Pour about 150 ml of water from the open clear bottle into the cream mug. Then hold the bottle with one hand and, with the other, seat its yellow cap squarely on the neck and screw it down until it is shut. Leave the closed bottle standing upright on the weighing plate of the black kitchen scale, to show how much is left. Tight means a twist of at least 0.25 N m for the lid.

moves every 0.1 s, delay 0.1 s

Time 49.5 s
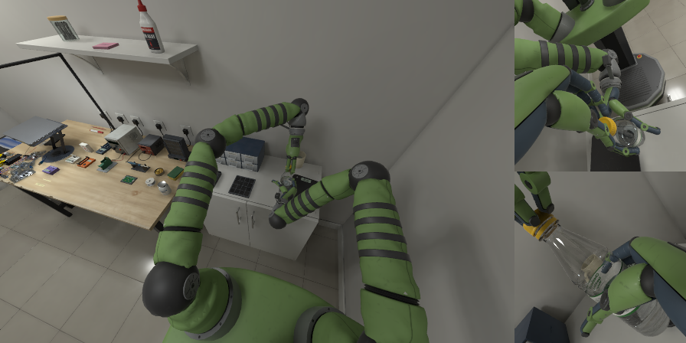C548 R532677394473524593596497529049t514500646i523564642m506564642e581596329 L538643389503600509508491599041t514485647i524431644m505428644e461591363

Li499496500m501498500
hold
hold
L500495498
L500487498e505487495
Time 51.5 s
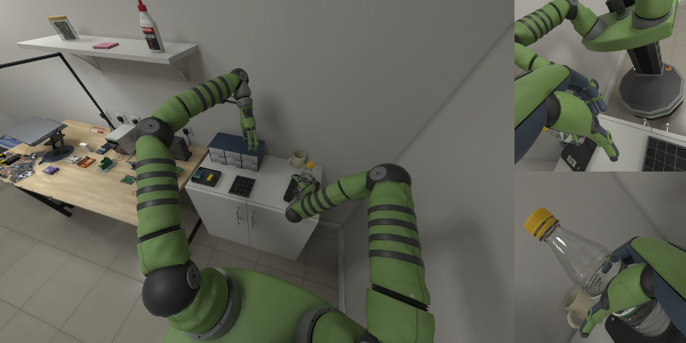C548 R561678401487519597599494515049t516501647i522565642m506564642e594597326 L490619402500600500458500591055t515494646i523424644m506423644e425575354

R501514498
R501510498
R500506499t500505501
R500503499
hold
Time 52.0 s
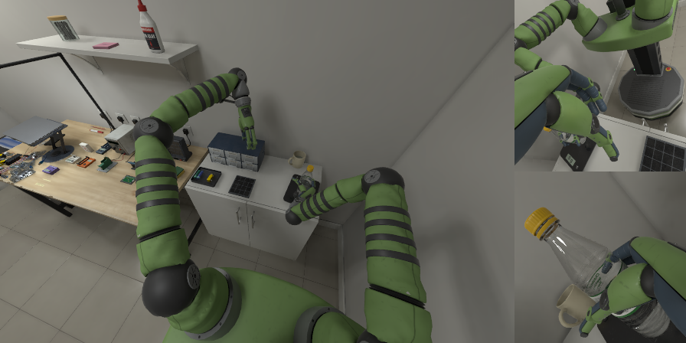C548 R561683401488519597599494514049t516500647i522565642m506564642e593601327 L489619402500600500458500591055t515494646i523424644m506423644e425575354

hold
hold
hold
hold
R501500499t500504500i500495499
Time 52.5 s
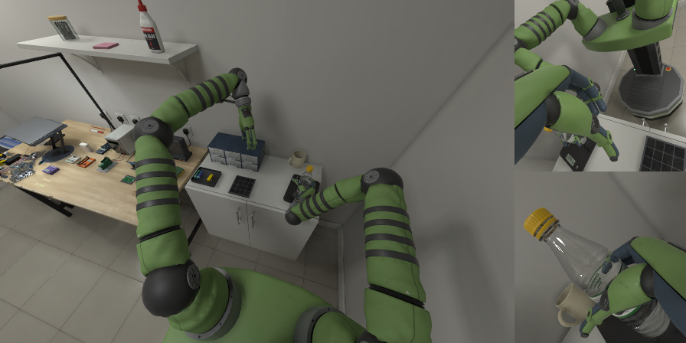C548 R561683401488519597599494514049t515500647i522564642m506564642e593601327 L489619402500600500458500591055t515494646i523424644m506423644e425575354

Rt500501500i500498500
Rt500500502i500501500m500501500
Rt500501501m500502500
Rt500498499i500501500m500503500
Rt501503499i500502500m500503500
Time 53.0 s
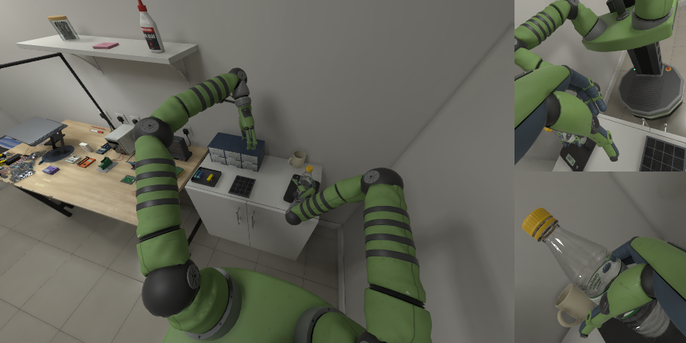C548 R561684401488520597599494514052t515499648i523566643m506565642e593601327 L489619402500600500458500591055t515494646i523424644m506423644e425575354

Rt500494498i500508500m500507500
Rt500484497i500521500m500518501
Rt500478495i499532500m500527501
Rt500479494i500523500m500521501
Rt500489497i500509500m500513500
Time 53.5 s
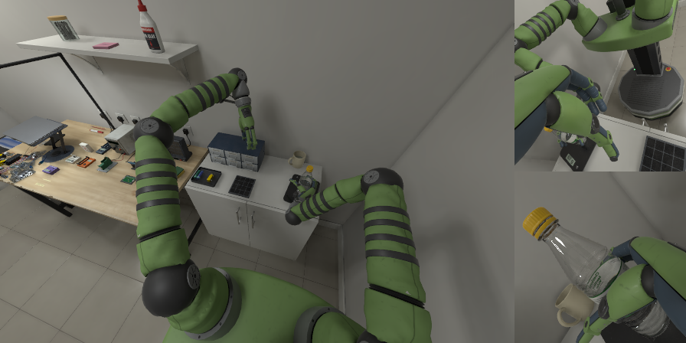C548 R561684401488520597599494514098t515480643i522596643m506590643e593601327 L489619402500600500458500591055t515494646i523424644m506423644e425575354

Rt500497499
Rt500502501m500503500
Rt500503501
Rt500503501
Rt500504501
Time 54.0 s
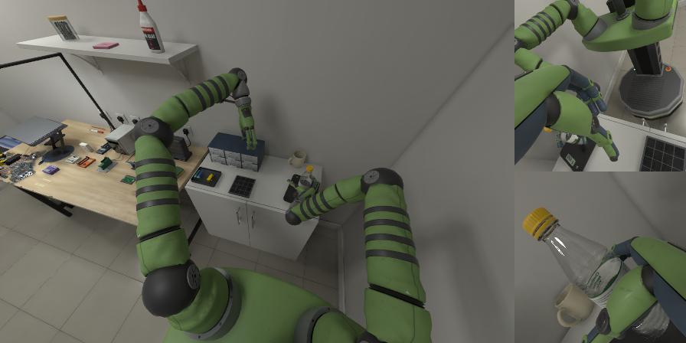C548 R561684401488519597599494514108t515475642i523599643m506598643e593601327 L489619402500600500458500591055t515494646i523424644m506423644e425575354

Rt500504501
Rt500504500
R500499498t499504500
R501499496t499503500
R503499492
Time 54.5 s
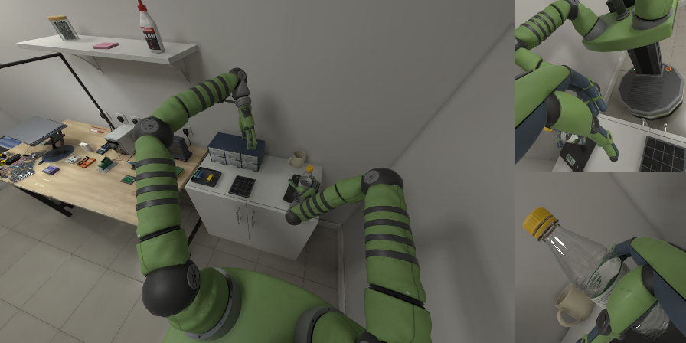C548 R561684401488519597599494514101t515482643i523599643m506598643e593601327 L489619402500600500458500591055t515494646i523424644m506423644e425575354

R505499483t500501500
R507499474
R508499463
R508498456
R508497452
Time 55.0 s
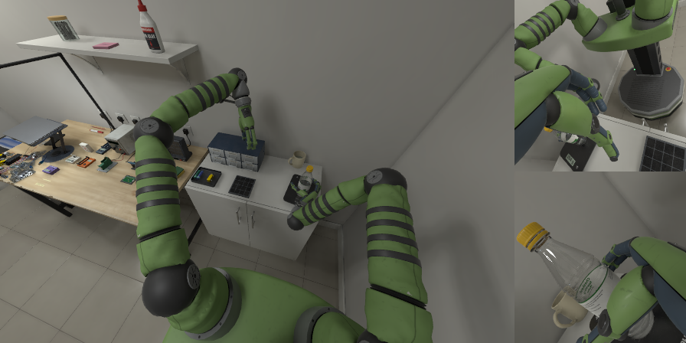C548 R563684392488520597599494514100t515484643i523599643m506598643e596600326 L489619402500600500458500591055t515494646i523424644m506423644e425575354

R508495451
R508488452
R507480454
R506473459
R505470464e499473493
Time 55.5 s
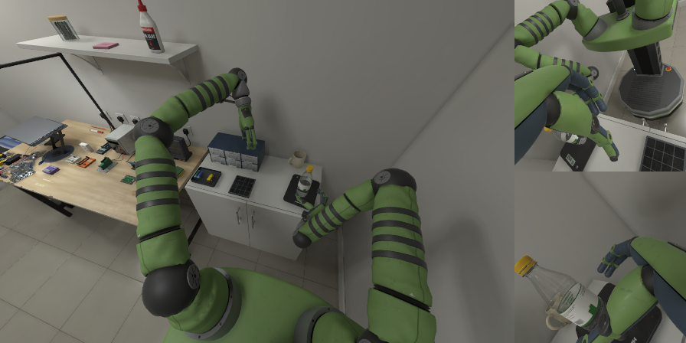C548 R566679372487520597599494514100t515484643i523599643m506598643e600597324 L489619402500600500458500591055t515494646i523424644m506423644e425575354

R504475473e489471496
R502481482e485475498
R502490490e490485499
L500499499
R501498498
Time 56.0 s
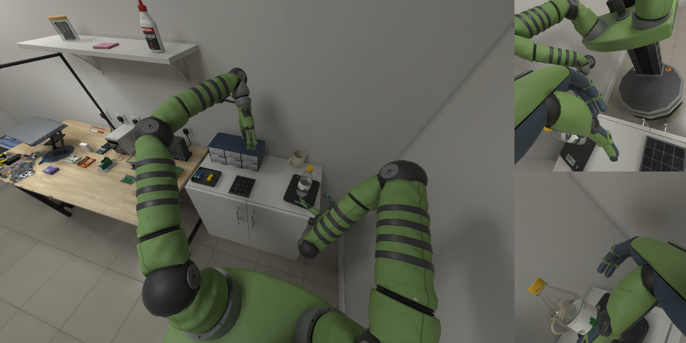C548 R567671363487520597599494514100t515484643i523599643m506598643e597588322 L489619402500600500458500591055t515494646i523424644m506423644e425575354

hold
hold
hold
hold
R499500499
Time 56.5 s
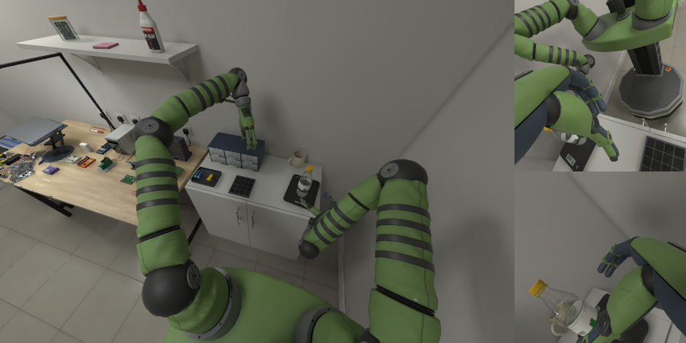C548 R567671363488519597599494514100t515484643i523599643m506598643e597588322 L489619402500600500458500591055t515494646i523424644m506423644e425575354

hold
hold
hold
hold
hold
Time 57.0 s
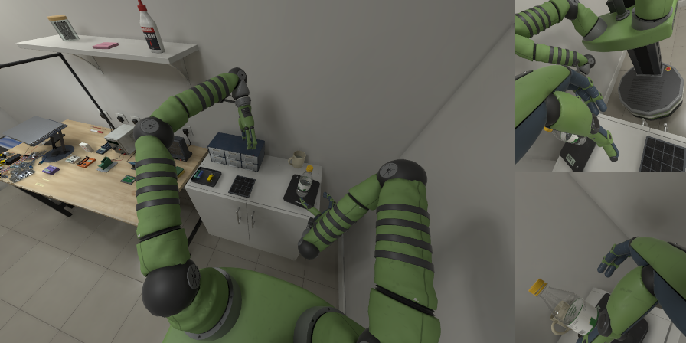C548 R567671363488519597599494514100t515484643i523599643m506598643e597588323 L489619402500600500458500591055t515494646i523424644m506423644e425575354

hold
hold
hold
hold
hold
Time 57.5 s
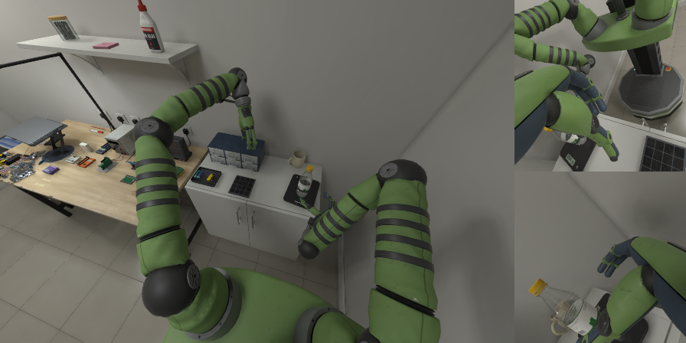C548 R567671363488519597599494514100t515484643i523599643m506598643e597588323 L489619402500600500458500591055t515494646i523424644m506423644e425575354

hold
hold
hold
hold
hold
